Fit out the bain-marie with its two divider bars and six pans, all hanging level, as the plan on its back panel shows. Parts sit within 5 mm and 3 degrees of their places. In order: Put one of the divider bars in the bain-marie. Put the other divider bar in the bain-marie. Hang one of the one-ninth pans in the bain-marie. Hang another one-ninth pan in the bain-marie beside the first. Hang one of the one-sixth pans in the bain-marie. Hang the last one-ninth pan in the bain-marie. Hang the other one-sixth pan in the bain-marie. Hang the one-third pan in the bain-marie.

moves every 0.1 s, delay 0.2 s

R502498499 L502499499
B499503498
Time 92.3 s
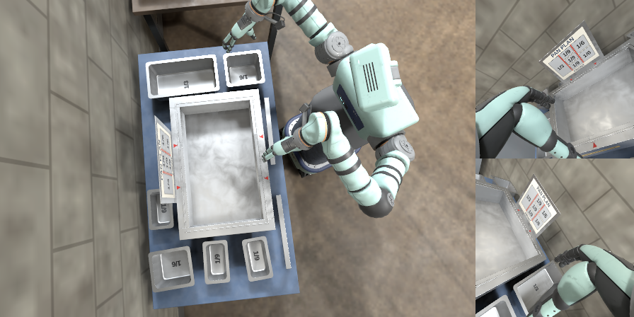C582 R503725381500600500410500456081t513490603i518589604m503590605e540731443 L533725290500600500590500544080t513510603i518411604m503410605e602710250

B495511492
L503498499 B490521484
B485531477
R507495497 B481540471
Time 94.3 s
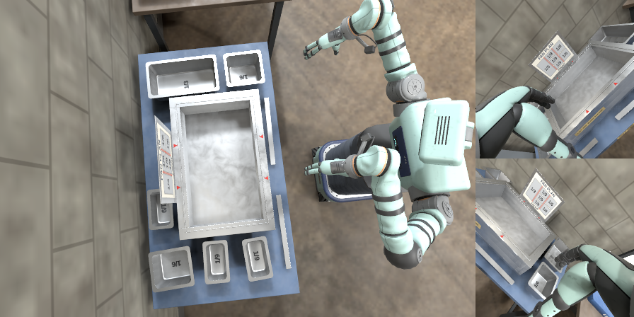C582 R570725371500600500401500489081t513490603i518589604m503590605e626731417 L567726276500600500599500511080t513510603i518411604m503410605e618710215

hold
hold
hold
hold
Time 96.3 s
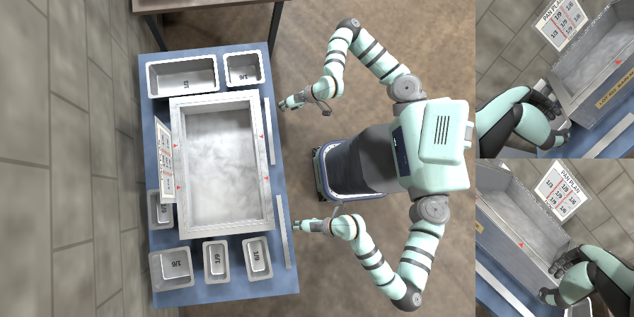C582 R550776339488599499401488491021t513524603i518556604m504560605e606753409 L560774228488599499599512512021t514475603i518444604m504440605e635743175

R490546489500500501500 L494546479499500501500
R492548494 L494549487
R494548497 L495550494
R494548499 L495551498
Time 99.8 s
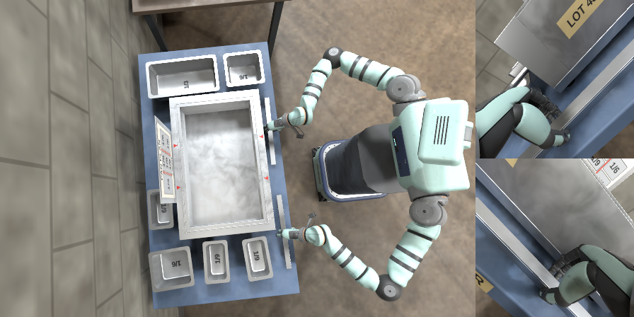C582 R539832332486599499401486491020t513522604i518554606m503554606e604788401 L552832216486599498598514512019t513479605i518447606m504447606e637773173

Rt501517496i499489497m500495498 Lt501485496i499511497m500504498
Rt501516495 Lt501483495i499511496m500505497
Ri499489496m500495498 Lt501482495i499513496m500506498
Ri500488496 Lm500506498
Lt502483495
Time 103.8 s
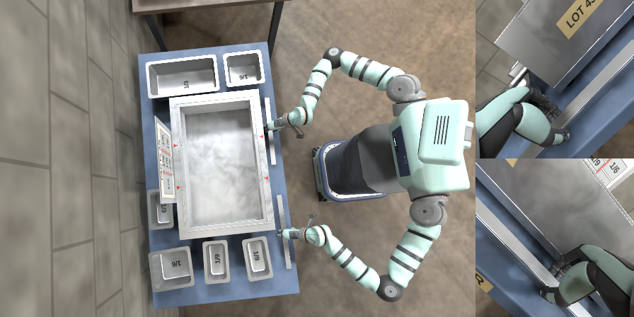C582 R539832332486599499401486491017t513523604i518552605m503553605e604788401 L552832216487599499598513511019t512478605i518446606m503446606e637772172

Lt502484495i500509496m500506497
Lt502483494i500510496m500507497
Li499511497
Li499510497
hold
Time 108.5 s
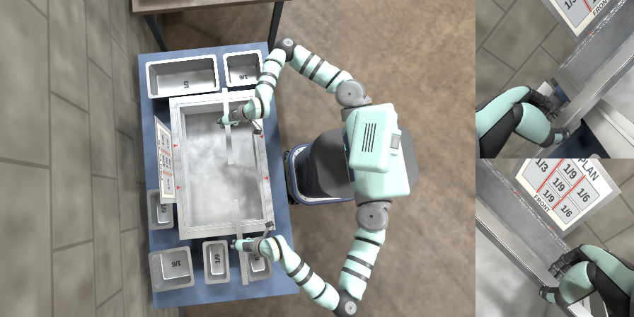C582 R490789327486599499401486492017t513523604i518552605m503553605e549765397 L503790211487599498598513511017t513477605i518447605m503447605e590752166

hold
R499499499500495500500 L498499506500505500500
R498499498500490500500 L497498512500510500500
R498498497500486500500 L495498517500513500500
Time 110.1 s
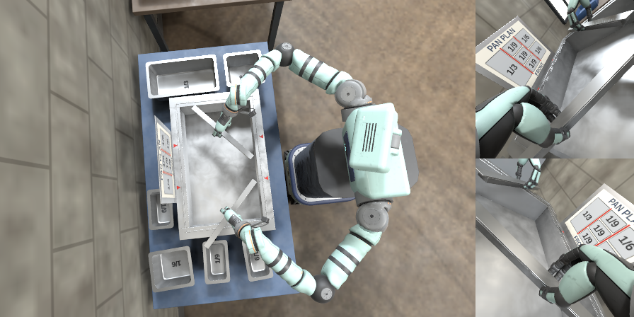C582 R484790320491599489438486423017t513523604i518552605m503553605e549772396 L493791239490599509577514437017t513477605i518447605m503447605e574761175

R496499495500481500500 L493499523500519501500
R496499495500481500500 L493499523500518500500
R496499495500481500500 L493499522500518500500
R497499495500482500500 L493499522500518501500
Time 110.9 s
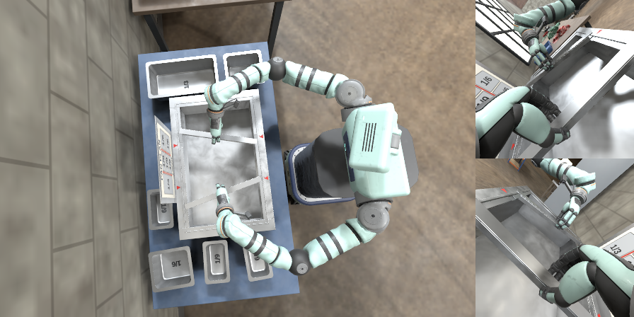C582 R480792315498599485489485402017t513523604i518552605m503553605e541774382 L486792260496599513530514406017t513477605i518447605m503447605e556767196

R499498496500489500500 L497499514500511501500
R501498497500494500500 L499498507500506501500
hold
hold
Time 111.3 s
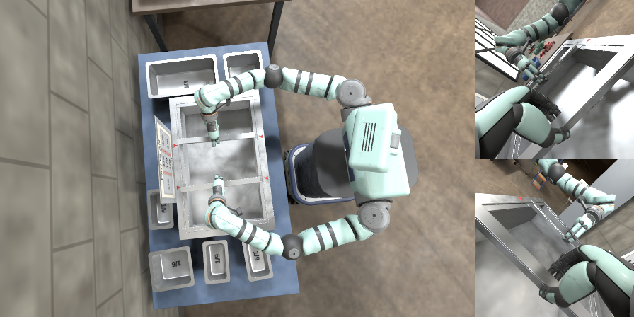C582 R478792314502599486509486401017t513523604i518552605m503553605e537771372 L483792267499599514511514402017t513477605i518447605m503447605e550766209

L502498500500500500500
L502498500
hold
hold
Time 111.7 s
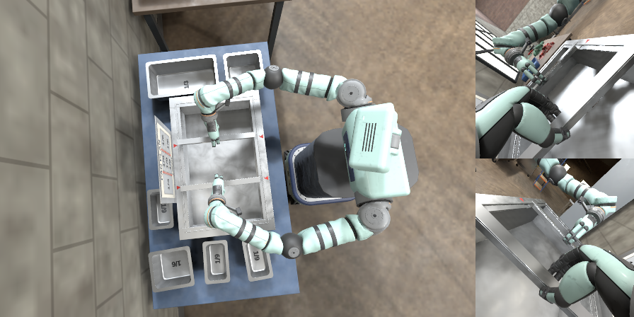C582 R478792314502599486510486402017t513523604i518552605m503553605e537771371 L483792267498599514510514402017t513477605i518447605m503447605e550766210

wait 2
L502497499
hold
L502498499
R503498500
hold
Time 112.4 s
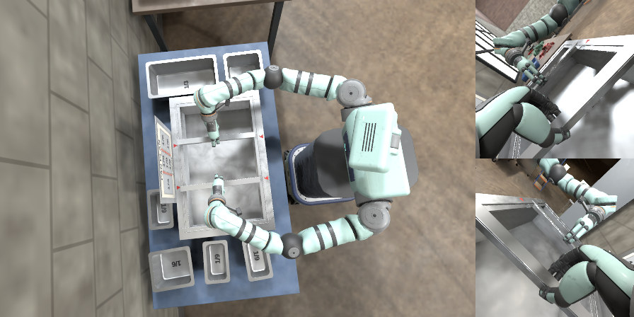C582 R478792314502599486510486401017t513523604i518552605m503553605e537771371 L483792267498599514510514402017t513477605i518447605m503447605e550766210

R503501500500500503500 L503501500498501503500
R504506500500500508500 L505507501496501508500
R507507500500500509500 L507508502497501508500
R509504500500500504500 L509504501
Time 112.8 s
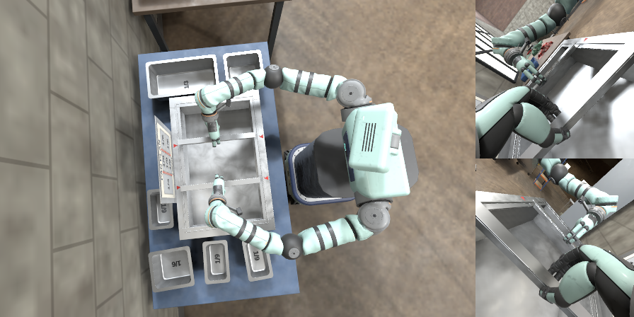C582 R479793314498599486510486401017t513523604i518552605m503553605e537772372 L483793267495599512509513401017t513477605i518447605m503447605e550766210

R507502500500500498500 L508502500500500498500
R504503500500500494500 L504503500501500495500
R502504500501499494500 L501504500501500494500
R501503500501499495500 L501503500501500495500
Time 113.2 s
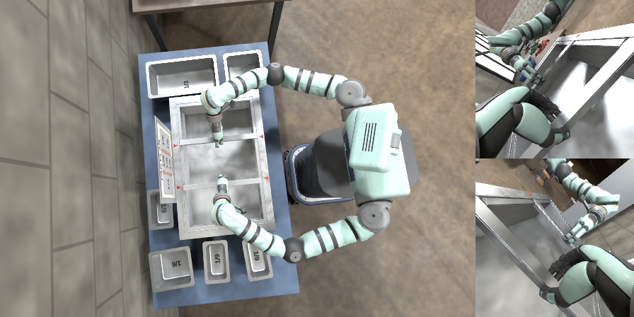C582 R481796314495599486511487401017t513523604i518552605m503553605e539775376 L486796267492599511508511401017t513477605i517447605m503447605e552769206

R501502500500500496500t501509498i499494499m501498500 L501502500500500497500t500491498i500505499m500503499
Rt499500500i500499500m500500501 Lt501500500i500501500m500501500
R502499500t500499500i500501500m500501500 Lt500501500i500499500m500499500
Rt500498500i500501499m500501499 Lt500501500i500498500m500498500
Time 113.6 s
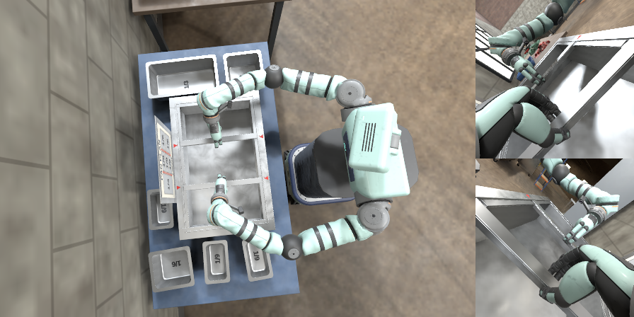C582 R481798314502599486510486401018t513523604i518553606m504554605e538775374 L485798267499599512509512401018t512477605i518446605m503446606e551769209

Ri500502499m500502499 Lt500502500i500498500m500497500
Rt500498500i500503500m500503500 Lt500502500i500497500m500497500
Rt500495500i500507500m500505500 Lt500505500i500495500m500494500
Ri500505500m500505500 Lt500503500
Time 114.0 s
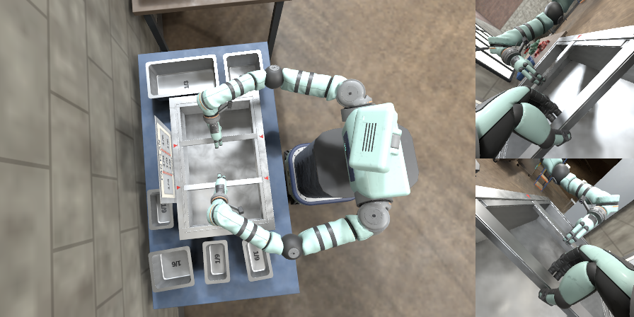C582 R481798314502599487510486401023t512520604i518555605m503556605e538775373 L485798267499599511509511401023t513480605i518444606m503444606e551769209

Rt500498500
hold
Rt500501500
hold
R501497499 L501497501
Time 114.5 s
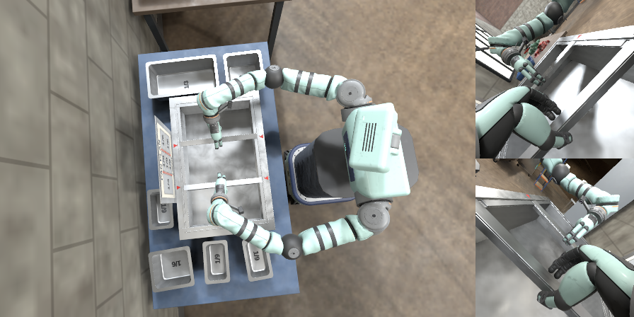C582 R481798314502599487510486401032t512517604i518561605m503561605e538775373 L485798267499599511509511401031t512483605i518439606m503438606e551769209

R501495497 L501495503
R501494495 L500495504
R501495495 L500496504
R501497495 L501497504
R502498495 L501497504
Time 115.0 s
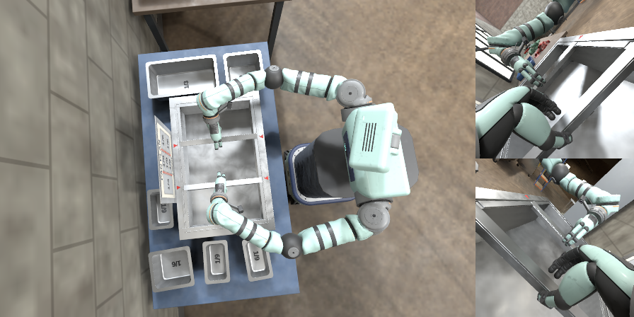C582 R480797313502599487510486401031t512517604i518561605m503561605e538774373 L485797268499599511509511401031t512483605i518439606m503438606e550768210

R502498496 L501497503
hold
hold
Rt501501500 Lt500498500
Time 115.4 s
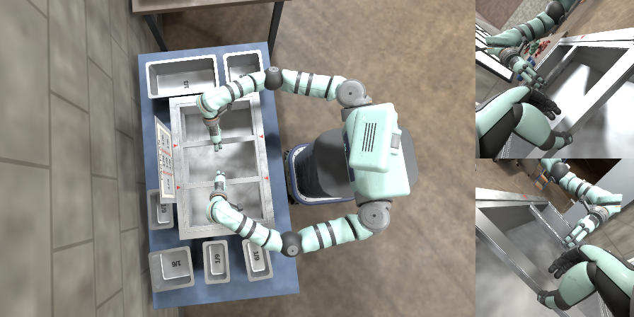C582 R480797311502599487510486401032t512517604i518561605m503561605e537774371 L484797270499599511509511401032t512483605i518439606m503438606e550768212

Rt501502500 L502499500t500498499
R502497502 L502498499
R501497505 L502497496
R501492506 L502491495
R501483503 L502483497
R502473500t500499500 L502474499
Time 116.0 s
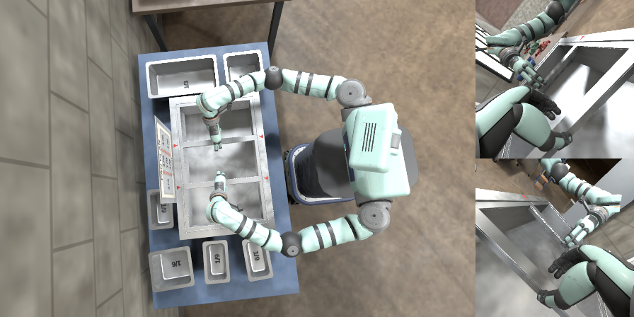C582 R480796312502599487510486401031t513518604i518561605m503561605e537774372 L485797269499599511509511401031t513482604i518439606m503438606e550768211

R502466500 L502467499
R502465500 L502465500t500501501e497477508
R502470500 L502470500
R502480500 L502480500
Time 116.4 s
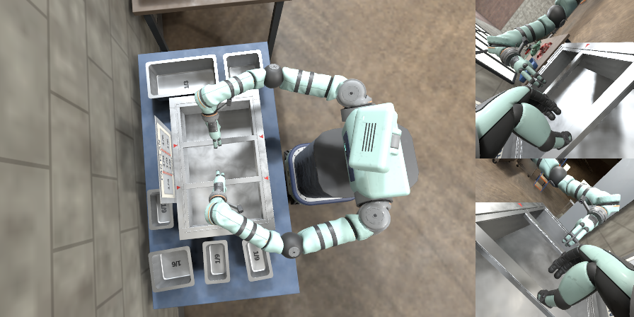C582 R480786313502599487510486401031t513518604i518561605m503561605e536768372 L485787269499599511509511401030t513482604i518439606m503438606e549763211

R501491500 L502490500
hold
hold
R502498499
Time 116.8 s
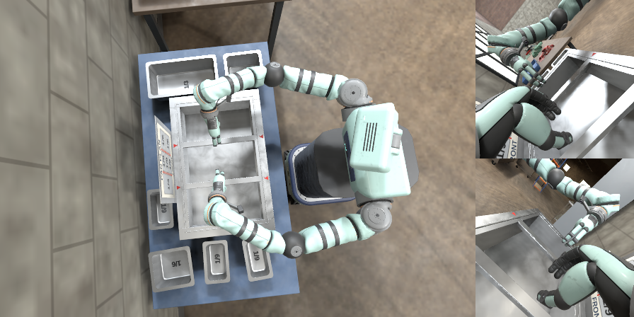C582 R480778313502599487510486401031t513517604i518561605m503561605e536763370 L485778269499599511509511401031t513483605i518439606m503438606e549756213

hold
hold
B496506500
B489517500
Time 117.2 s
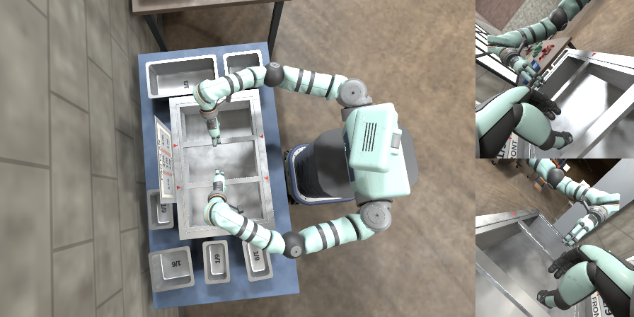C582 R480778313502599487510486401031t513517604i518561605m503561605e536763370 L485778269499599511509511401031t513483605i518439606m503438606e549756212

B481528499
B475537499
B470544500
R503498499 B467549500
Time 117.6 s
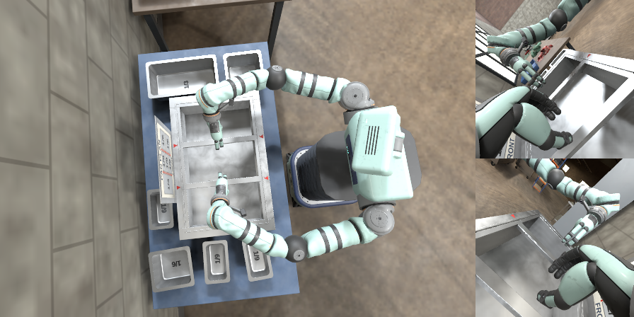C582 R484778308503599486510486402031t513517604i518561605m503561605e541763364 L489778264499599511509511401031t513483605i518439606m503438606e554757206

B466550499
B468548499
B471543499
B476536499
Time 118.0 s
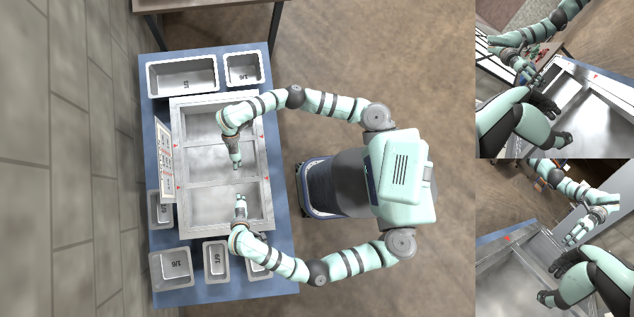C582 R502778288502599487510486401031t513517604i518561605m503561605e557763345 L506778244499599511509511401031t513483605i518439606m503438606e570756187

B482527500
R500500503500500500500 B489516500
R499500504 L499500504
hold
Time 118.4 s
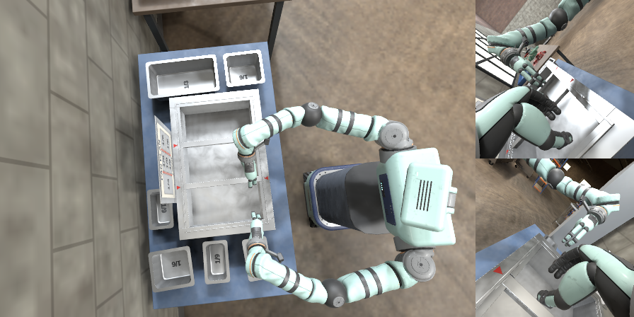C582 R515777272502599487510487401031t513517604i518561605m503561605e570763330 L519778228499599512508512401031t513483605i518439606m503438606e582756173

hold
hold
hold
hold
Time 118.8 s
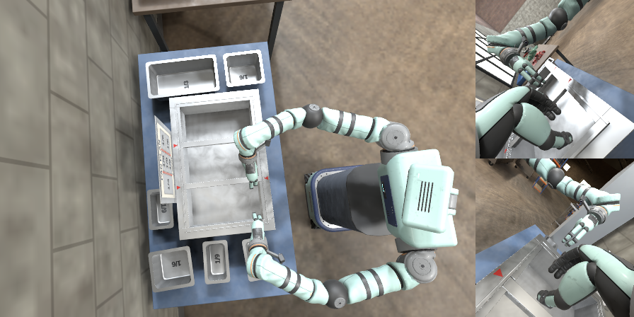C582 R515778273503599487510487401031t513517604i518561605m503561605e571762329 L519778229499599511508511401031t513483605i518439606m503438606e583757172

hold
hold
hold
hold
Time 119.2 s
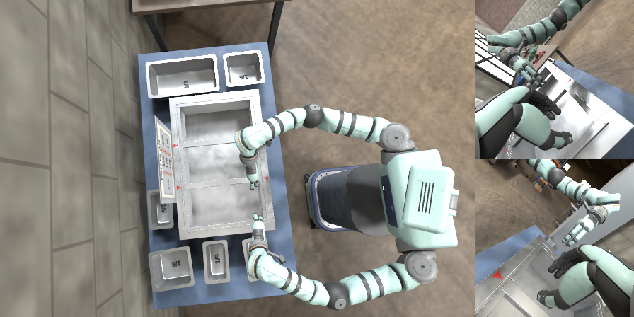C582 R515777272502599487510487401031t513517604i518561605m503561605e571762329 L520778228499599511508511401031t513483605i518439606m503438606e583756171

hold
Le497510508
Le496516512
Le497517514
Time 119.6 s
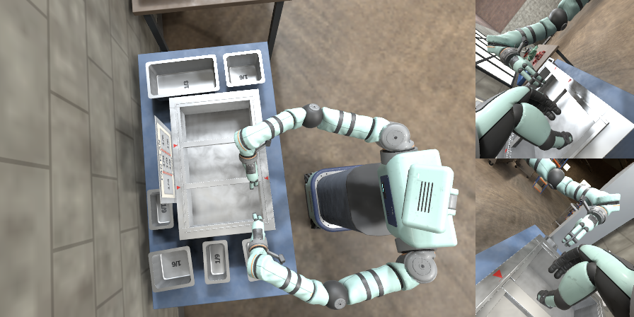C582 R515778272502599487510487401031t513517604i518561605m503561605e571762329 L519778228499599511508511401031t513483605i518439606m503438606e583757172

Le497515515
Le497513516
hold
hold
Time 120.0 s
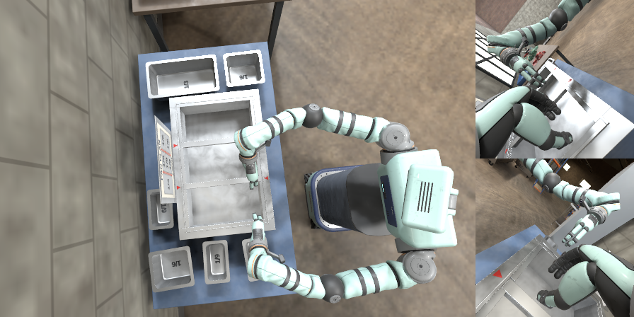C582 R515778272502599487510487401031t513517604i518561605m503561605e571762329 L519778228499599512508512401031t513483605i518439606m503438606e582764176

hold
hold
R505500490499505501500t500497500i499504500m500503500 L508497488501495501500t500503500i500496500m501497500
R509501480497511502500 L515496476502489502500
R513500472496514503500i500503500 L520495467503485502500e517524460
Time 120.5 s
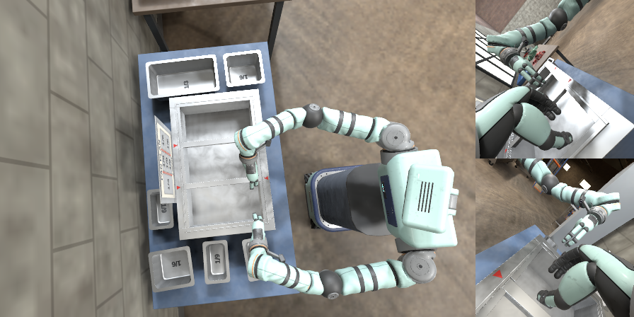C582 R515778272502599487510487401031t513517604i518561605m503561605e571762329 L519778228499599511508511401031t513483605i518439606m503438606e582766178

R514500469496516504500 L522494463504483502500
R513502468496517503500m500501500 L523495462504482503500
R513502468495517503500 L523495462504483502500
R513502469495517504500 L522495463504483502500
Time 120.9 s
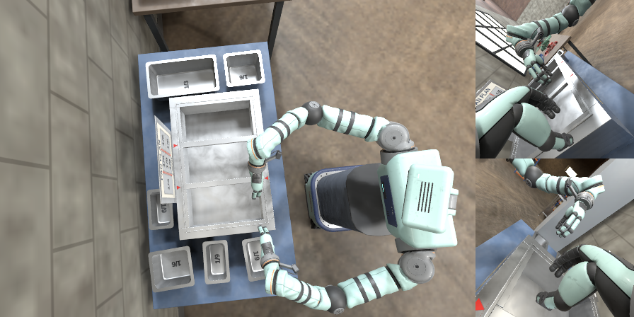C582 R519779261495598483490482402037t513515604i518564605m503564605e573768334 L526776215493599514529516405037t512485605i518436606m504435606e590775160

R513502469495517504500 L522495463504482502500
R513502468495517503500 L522494463503482502500e532509470
R513502468495517503500 L522494463503483502500
R513502469496517504500 L522495463504483502500
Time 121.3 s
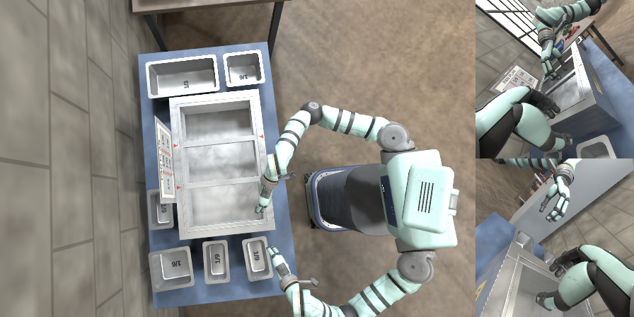C582 R524780247485597479466475409038t513514604i518565605m503565605e573771334 L536775199484597517552523418037t512486605i518436606m504435606e604780142

R513501469496517504500 L522495463503483502500
R513501469495517503500 L522495464503482502500e536504480
R513502469495517503500 L522495464503482502500e536505484
R513502469495517504500 L521495464503483502500
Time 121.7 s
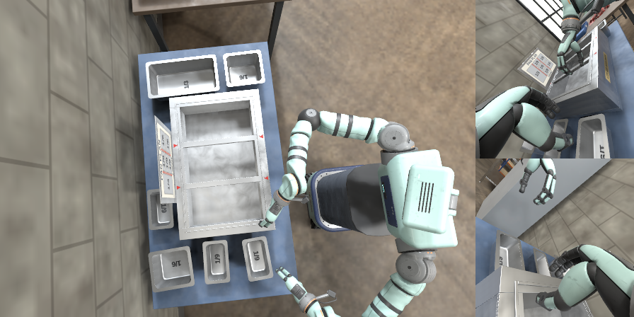C582 R529782232474594478446467423038t513514604i518565605m503565605e571772327 L545773182476596517571529436037t512486605i518436606m504435606e620782129

R513502469495518504500 L521494465503483503500
R512502469496518504500 L519495469503484502500
R512502470496517504500 L515496475502487501500
R511504473495517504500 L509497486501493501500
